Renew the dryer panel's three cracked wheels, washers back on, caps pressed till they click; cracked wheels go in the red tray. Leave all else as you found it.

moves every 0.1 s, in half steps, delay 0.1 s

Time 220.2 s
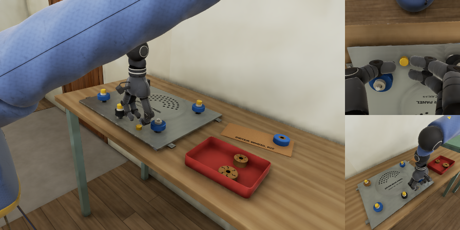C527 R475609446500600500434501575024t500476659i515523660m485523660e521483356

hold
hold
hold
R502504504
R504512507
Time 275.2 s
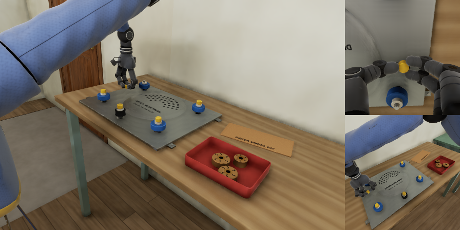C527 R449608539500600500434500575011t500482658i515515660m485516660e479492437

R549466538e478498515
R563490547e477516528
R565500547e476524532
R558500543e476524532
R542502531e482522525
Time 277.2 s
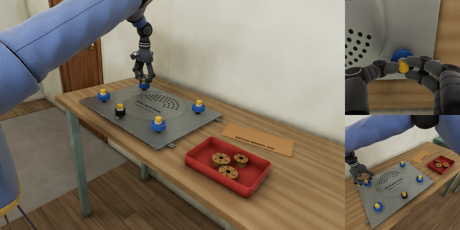C527 R469605554500600500434500575011t500482658i515515659m485516660e472495445

R499500499t500505498i500496498m500495498
R499498499t500501500i500499500m500498500
Rt500499500i500501500m500501500
R497496500t500498500i500502500m500502500
R497484500t500497500i500504500m500504500
R496470502t500496500i500506500m500505500
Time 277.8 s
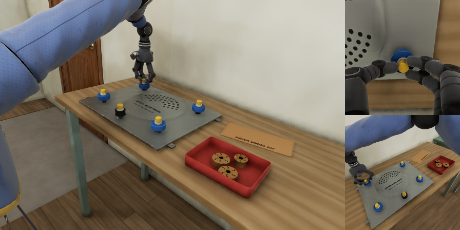C527 R469605554500600500434500575014t500480658i515517660m485517660e472495445

R485472513t500490500i500511500m500510500
R474484525t500493500
R475498526
R484506518
R490514507
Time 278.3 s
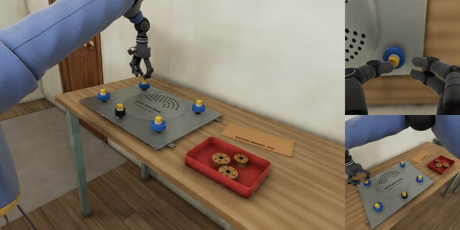C527 R465601559500600500434500575033t500471658i515527660m485527660e466495448

R496518502
R499524499
R497532500t500499502
R496530502t500497505
R494526503
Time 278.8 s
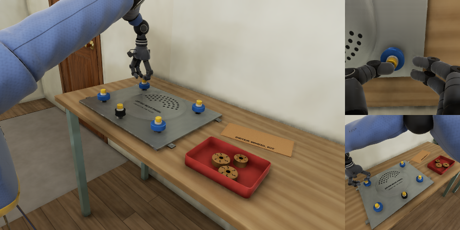C527 R465604559501600500435501576032t500473653i515528660m485528660e465497450

Rt500496508
Rt500496509
Rt500495509
R494518503t500495510
R494512503t500495510e511504494
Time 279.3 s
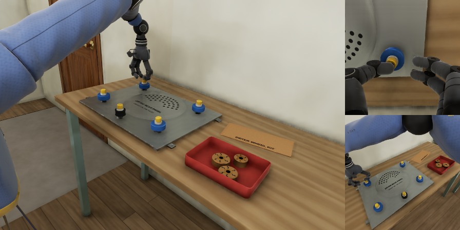C527 R465603559502600499435502576033t500473654i515528660m485528660e463498451

R494502500t500495510
R496492499t500488509i500505500m500506500
R499474499t500480513i500513511m500514511
R498450496t500471517i500520518m500521518
R495422487t500461512i500520515m500520514
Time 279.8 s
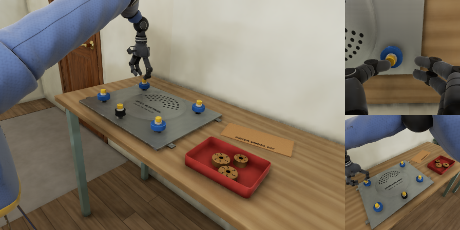C527 R465599560501600499434501575054t500459668i515536666m485536666e462495450

R492404479t500474505i500521507m500521507
R487400466t500479500i500525502m500527502e488438472
R486408457t500483499i500526502m500531502e486424459
R485422448t500481499i500527502m500530501e494430454
R484440447m500519500
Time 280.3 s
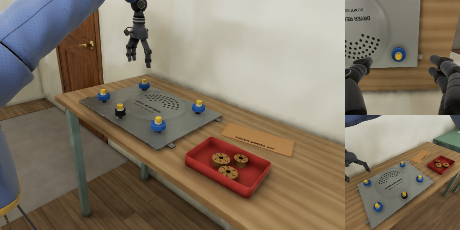C527 R462575552501600501434500575133t500419677i515573678m485577678e461478441

R487460455i500513500
R490476466i500506499
R492488482
hold
hold
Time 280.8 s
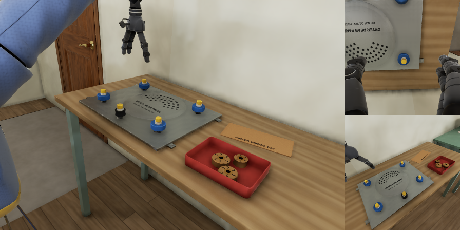C527 R460567543500600501434500575152t500408677i515590678m485590678e464469431

hold
hold
hold
hold
hold
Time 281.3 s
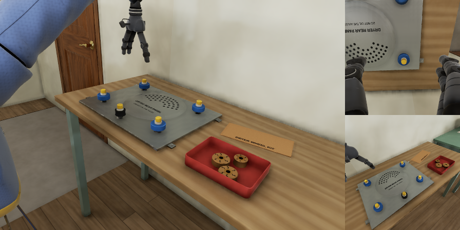C527 R460567543500600500434500575152t500408676i515590678m485590678e464469431

hold
hold
hold
hold
hold
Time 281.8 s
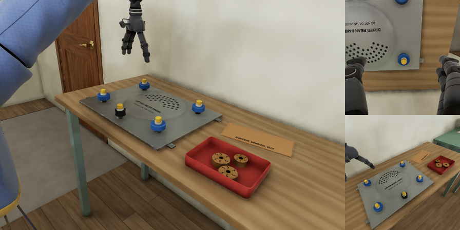C527 R460567543500600500434500575152t500408676i515590678m485590678e464469431

done
